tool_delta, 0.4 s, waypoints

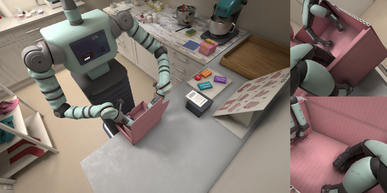R -115 755 380, 31 87 40, 68 9 -72, 35, tips 13 15 104, 18 63 105, 3 63 105. L -8 745 448, 1 100 1, 72 -1 70, 26, tips 13 -24 104, 18 -62 106, 4 -63 105. Base. Camera 1676, -6 79 60, 100 7 0

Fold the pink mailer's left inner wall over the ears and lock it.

R500500500501500501501t500500500i500500500m499504503 L500500501500500500481t501493498i500510499m500505500 B500499500
